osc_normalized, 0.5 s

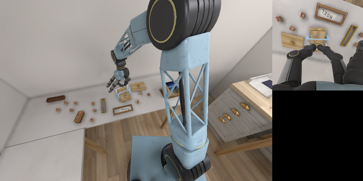R 584 330 199, 0 0 -100, -48 88 0, 0, tips 0 -16 176, 30 125 157, 0 8 178, -30 125 157. Camera 16 206 825, 63 2 -78, 3 -100 0

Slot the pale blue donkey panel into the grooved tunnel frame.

[0.001, 0.002, -0.023, 0.000, 0.000, 0.000, 0.45, 0.000, -0.113, 0.000, 0.000, 0.000, 0.000, 0.000, 0.112, -0.001, 0.000, 0.000, 0.000]
